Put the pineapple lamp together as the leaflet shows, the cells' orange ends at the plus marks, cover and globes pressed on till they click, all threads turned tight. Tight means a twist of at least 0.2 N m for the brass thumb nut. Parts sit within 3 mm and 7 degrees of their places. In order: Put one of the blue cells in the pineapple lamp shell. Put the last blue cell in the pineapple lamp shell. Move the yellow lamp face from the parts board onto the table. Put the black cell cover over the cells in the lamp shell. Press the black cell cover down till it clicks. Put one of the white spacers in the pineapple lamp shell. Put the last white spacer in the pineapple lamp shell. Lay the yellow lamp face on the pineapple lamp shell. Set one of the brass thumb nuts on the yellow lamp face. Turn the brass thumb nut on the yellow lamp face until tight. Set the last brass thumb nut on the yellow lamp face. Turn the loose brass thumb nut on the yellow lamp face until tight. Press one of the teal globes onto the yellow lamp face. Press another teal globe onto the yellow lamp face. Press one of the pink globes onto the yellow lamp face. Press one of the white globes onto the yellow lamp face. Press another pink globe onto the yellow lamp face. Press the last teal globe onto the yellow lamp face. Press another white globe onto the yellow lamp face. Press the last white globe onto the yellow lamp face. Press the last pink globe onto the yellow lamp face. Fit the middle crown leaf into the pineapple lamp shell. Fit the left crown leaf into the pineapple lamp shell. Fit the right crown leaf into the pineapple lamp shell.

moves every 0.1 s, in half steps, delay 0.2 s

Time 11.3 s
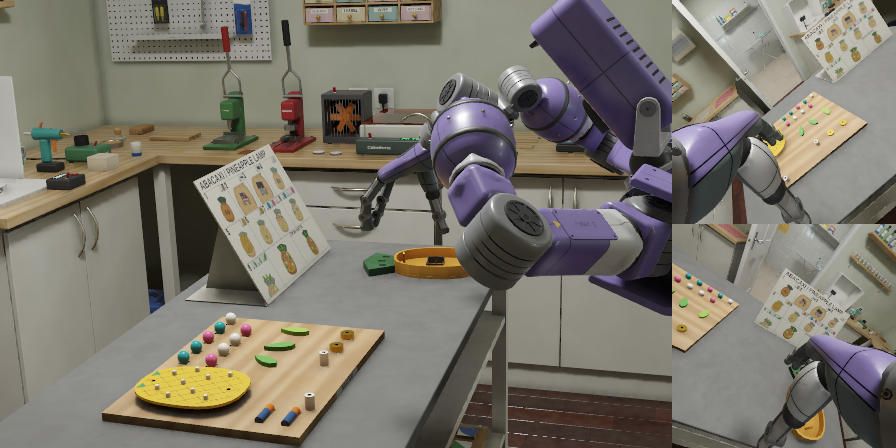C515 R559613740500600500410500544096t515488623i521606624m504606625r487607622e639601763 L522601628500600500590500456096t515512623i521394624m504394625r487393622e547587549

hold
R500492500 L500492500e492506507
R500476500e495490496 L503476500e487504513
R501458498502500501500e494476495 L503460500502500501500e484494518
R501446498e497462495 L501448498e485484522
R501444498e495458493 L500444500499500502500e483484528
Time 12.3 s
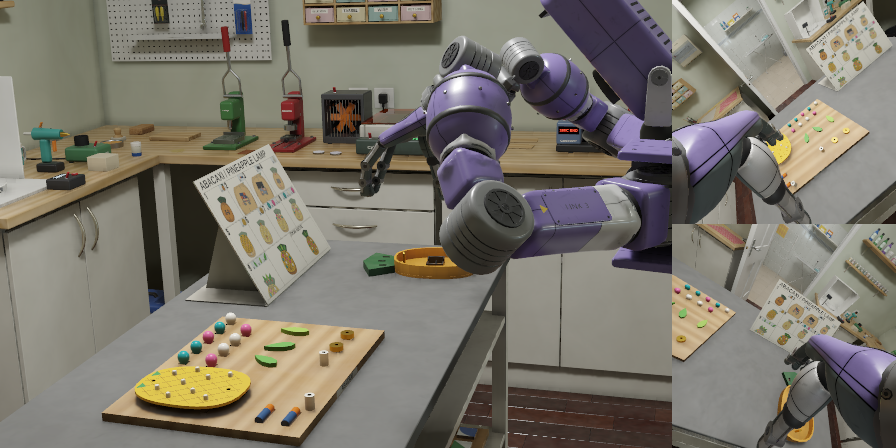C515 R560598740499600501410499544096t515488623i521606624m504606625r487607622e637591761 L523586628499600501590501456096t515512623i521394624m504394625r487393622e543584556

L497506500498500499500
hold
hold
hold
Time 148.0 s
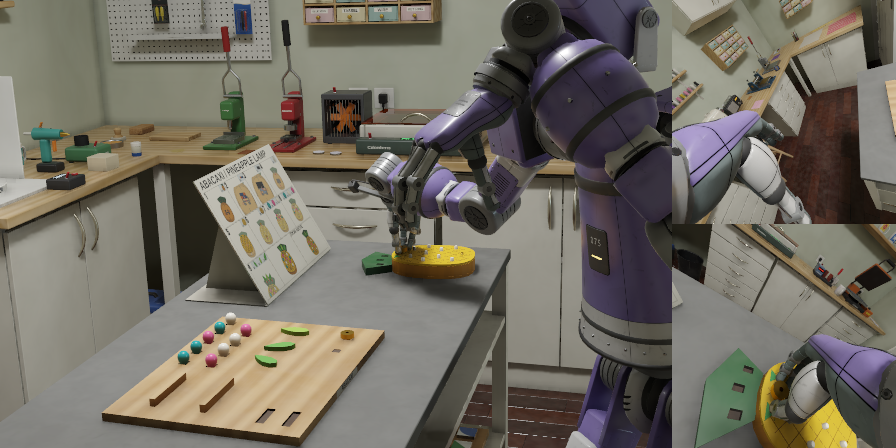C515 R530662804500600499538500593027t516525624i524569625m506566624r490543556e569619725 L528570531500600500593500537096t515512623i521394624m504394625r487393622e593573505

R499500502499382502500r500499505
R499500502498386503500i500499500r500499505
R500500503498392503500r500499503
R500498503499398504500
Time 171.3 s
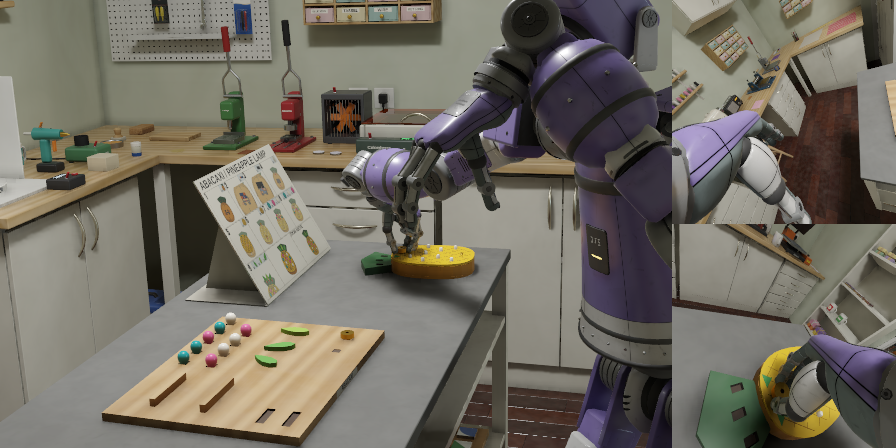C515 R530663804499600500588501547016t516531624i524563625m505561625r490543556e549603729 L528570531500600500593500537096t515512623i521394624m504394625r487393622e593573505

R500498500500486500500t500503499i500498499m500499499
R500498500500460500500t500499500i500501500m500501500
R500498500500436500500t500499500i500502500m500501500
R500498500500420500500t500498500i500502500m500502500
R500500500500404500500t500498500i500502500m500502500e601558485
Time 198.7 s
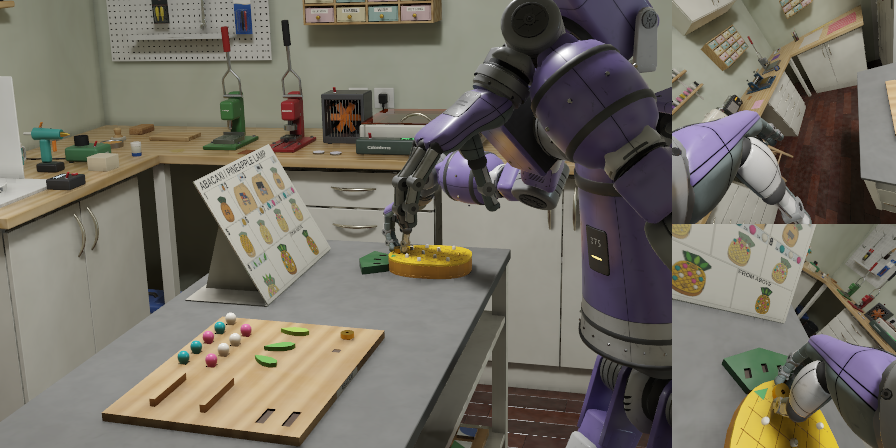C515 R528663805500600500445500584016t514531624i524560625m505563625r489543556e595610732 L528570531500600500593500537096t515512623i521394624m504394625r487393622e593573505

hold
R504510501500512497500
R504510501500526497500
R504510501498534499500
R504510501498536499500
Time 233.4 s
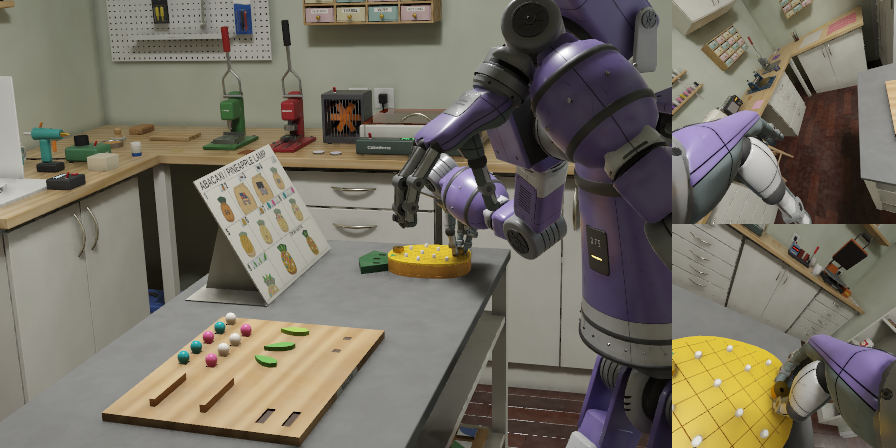C515 R562663797499600500560501580016t514531624i524563625m506562624r490542557e586629716 L528570531500600500593500537096t515512623i521394624m504394625r487393622e593573505

R500498500497604498500t504518494i498489496
R498498499497568498500i498489497m500494498
R500498497500526497500t503518494i498490497
Rt503515495i498491497m500496498
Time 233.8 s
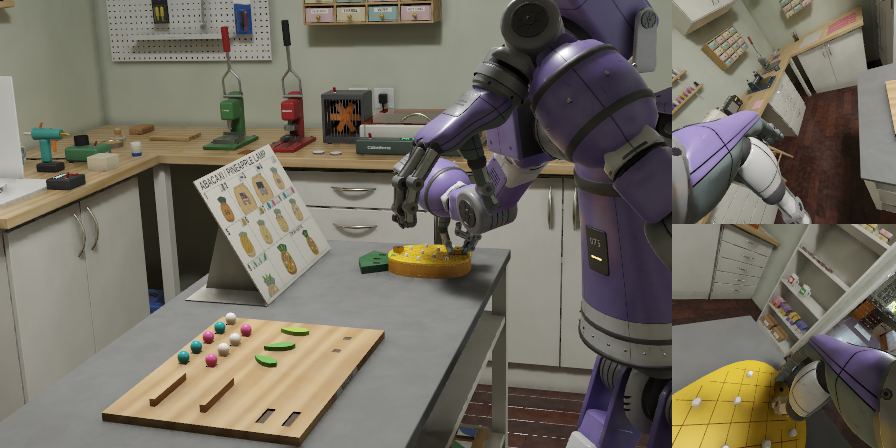C515 R562663797499600500600501505016t515531624i524563625m506561624r490543556e565618726 L528570531500600500593500537096t515512623i521394624m504394625r487393622e593573505

R501498498500500500500t502512497i498492498m500497499
hold
Rt501510498i499493498m500497499
R500498500500494500500t501503499i500498499m500499499
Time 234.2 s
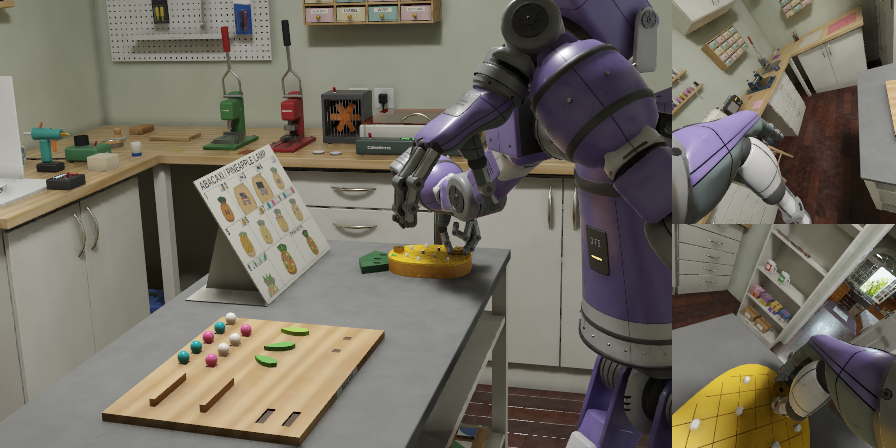C515 R562663797500600500600500493017t515531624i524564625m506561625r490543556e563614728 L528570531500600500593500537096t515512623i521394624m504394625r487393622e593573505

R500498500500482500500t500500499i500501500m500500499
R500498500500446500500t500499500i500501500m500501500e545548472
R500500500500410500500t500498500i500501500m500502500
R500502500500390500500t500498500i500502500m500502500
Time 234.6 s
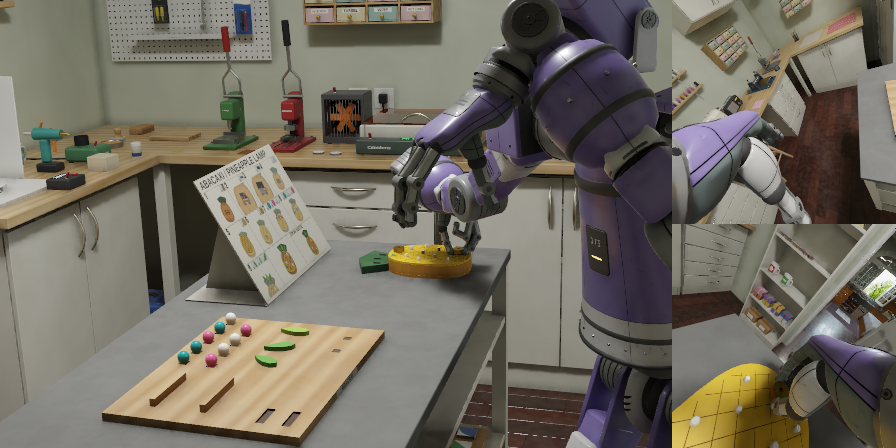C515 R562662797500600500600500498019t516529624i524565626m506562625r490543556e564616727 L528570531500600500593500537096t515512623i521394624m504394625r487393622e593573505

R500502500499384502500t500496500i500504499m500505500r500499502
R500500500499386502500t500496500m500506500r500499505e611530463
R502500501500384500500i500502500r500497506
R502500501500384500500m500502500r500498506
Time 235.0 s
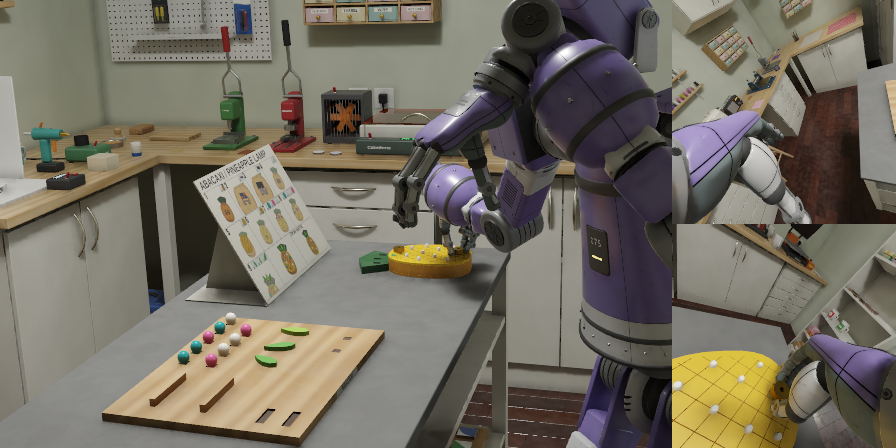C515 R562663797500600500577500563025t515527624i524568626m506566625r490543556e581628717 L528570531500600500593500537096t515512623i521394624m504394625r487393622e593573505

R502500501499386502500i500499500r500499505
R500498500499386502500m500499500
R502498501500388503500r500500502
R503500502499388504500
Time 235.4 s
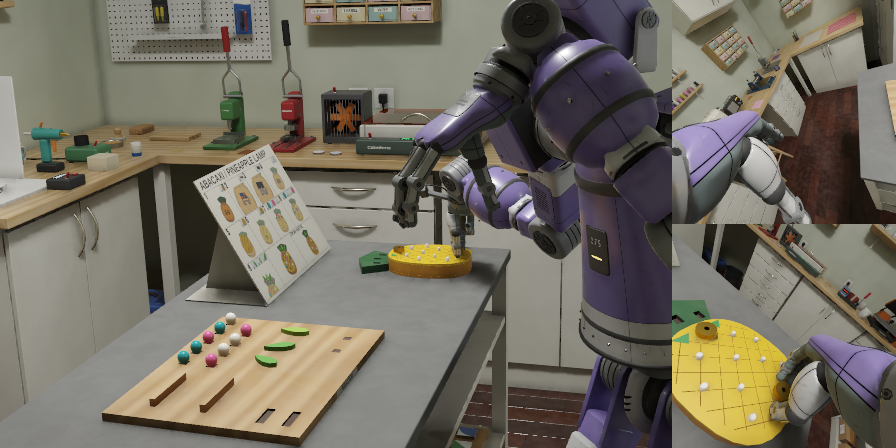C515 R562663797502600499506501600031t515524624i524570625m506570625r490540564e603628712 L528570531500600500593500537096t515512623i521394624m504394625r487393622e593573505

R503500502498390503500
R500498503498392503500
R499498504498390503500e474452559
R499500504498392503500
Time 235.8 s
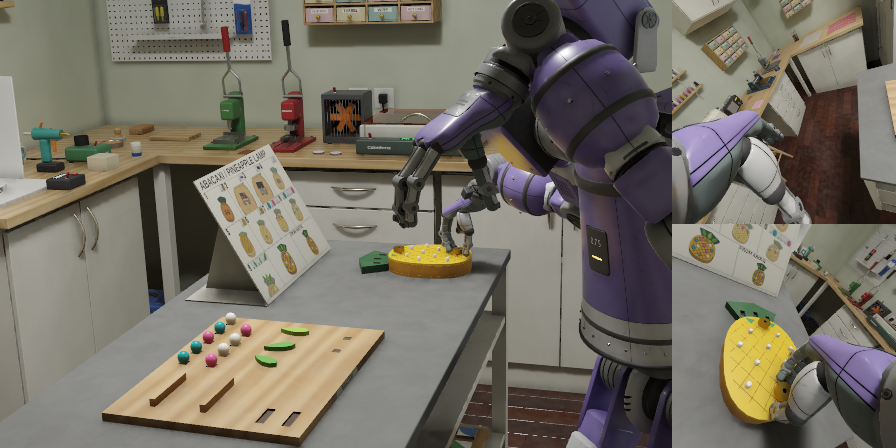C515 R562663796502600500433501574030t515524624i524569625m506569625r490540566e617617717 L528570531500600500593500537096t515512623i521394624m504394625r487393622e593573505

R498500503499394502500
R499498502500422503500
R497498500500462503500
R501500498500490500500
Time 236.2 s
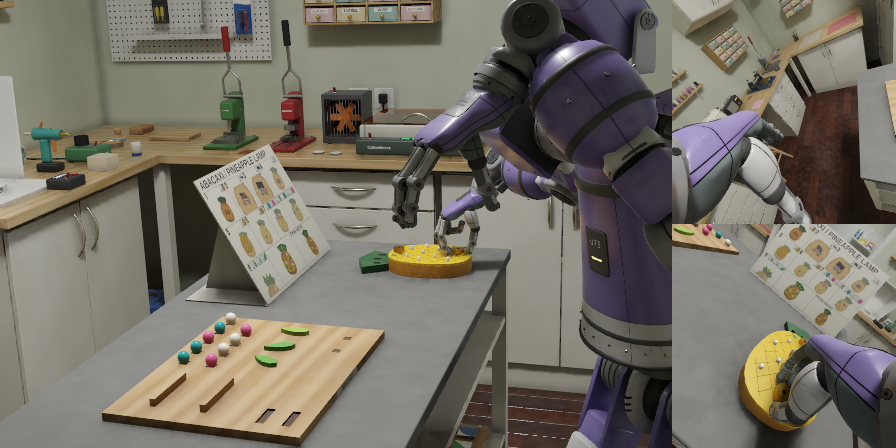C515 R562663797501600500400501507030t515524624i524569625m506569625r490540566e609607730 L528570531500600500593500537096t515512623i521394624m504394625r487393622e592573504

hold
hold
R499500502
hold
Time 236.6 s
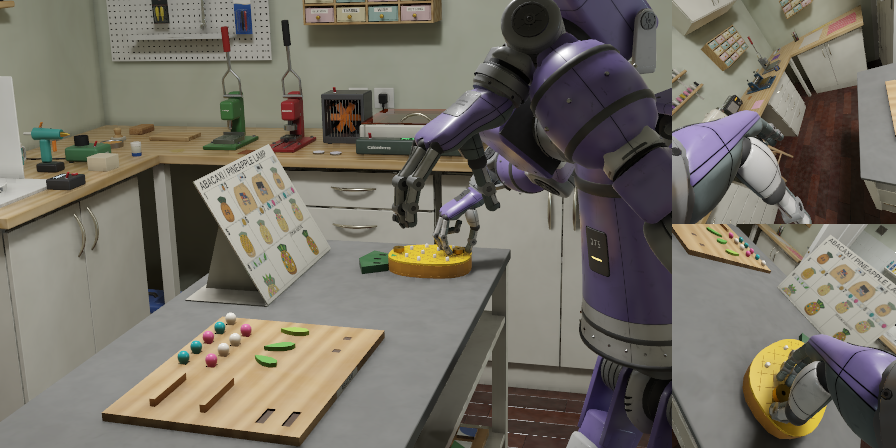C515 R562662797500600500401500489030t515524624i524569625m506569625r490540566e604604733 L528570531500600500593500537096t515512623i521394624m504394625r487393622e592573504

hold
hold
R499500502
hold
hold
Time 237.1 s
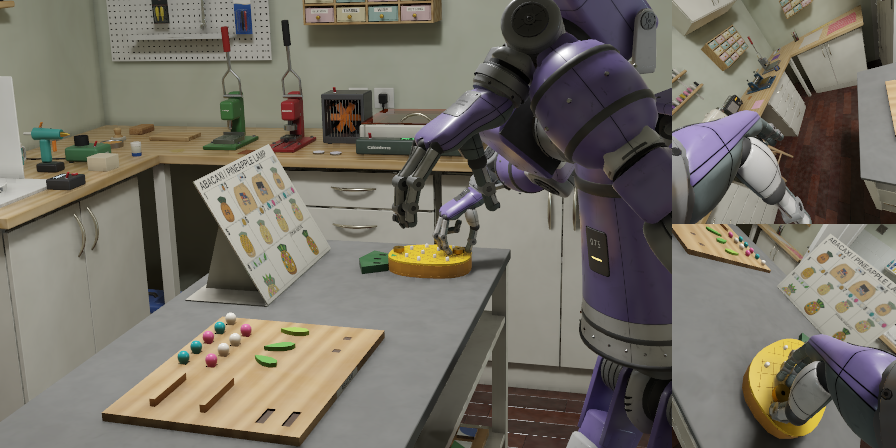C515 R562662797500600500401500490030t515524624i524569625m506569625r490540566e604604734 L528570531500600500593500537096t515512623i521394624m504394625r487393622e592573504

hold
R502500501500506500500t500504500i500497500m500497500
R503500502500520500500t500505500i500496500m500496500
R504500501500556500500i500496500m500496500
R503500500500590500500t500504500i500496500m500496500
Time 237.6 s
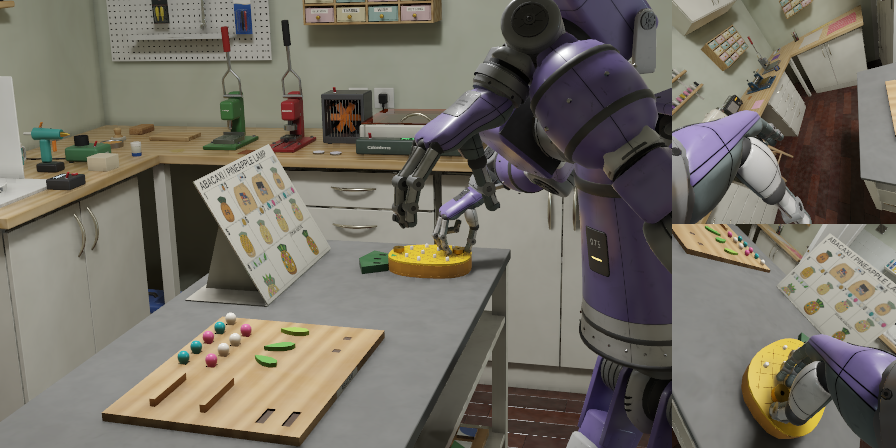C515 R561662797500600500401500490030t515524624i524569625m506569625r490540566e604604734 L528570531500600500593500537096t515512623i521394624m504394625r487393622e592573504

R502500497500608500500t500499500i500496500m500496500e564550431
R500500497502608501500t500500499i499500500m500501500e530560432
R498502499502612501500t501513496i499495498m500494497r500500499
R500502500502614501500t503526491i498488496m499488495r500500497e478562450
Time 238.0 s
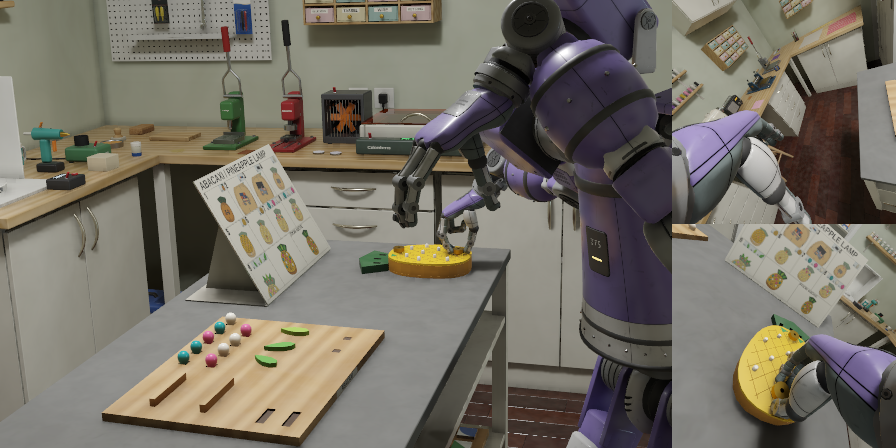C515 R562662797501600499410501543021t515529624i524564626m506565625r490540566e616612723 L528570531500600500593500537096t515512623i521394624m504394625r487393622e592573505

R500500500502614501500t505535485i498482494m499483493
R500498500500616500500i497482493r500500497
R500498500501616498500i497481493r500500497
R500500500500616497500t505531486i497482493
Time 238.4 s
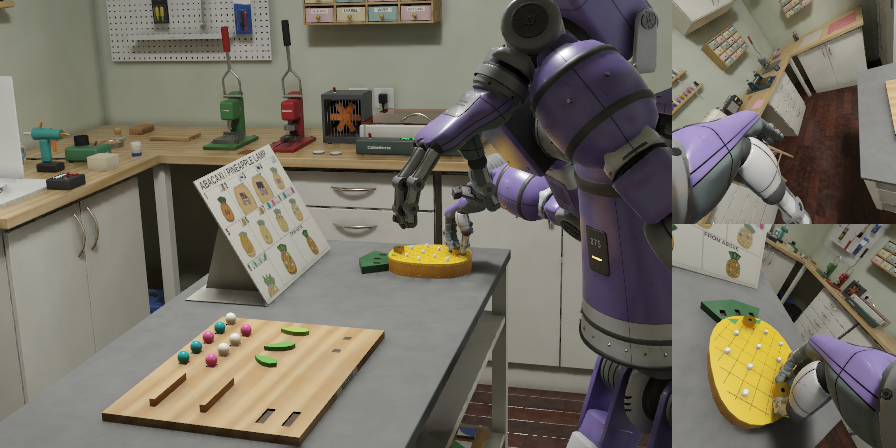C515 R562663797500600500468500595016t515532623i524564625m505563624r490540563e612624713 L528571531500600500593500537096t515512623i521394624m504394625r487393622e593573505

R500500500500616497500t504528488i497483494m500487494r500501497
R498500499498618499500t504526490i497485495m500489495r500501497
R498500499498616499500t503524491i497486495m500490496
R498500499498612499500t503522492i497487496m500491496r500501498
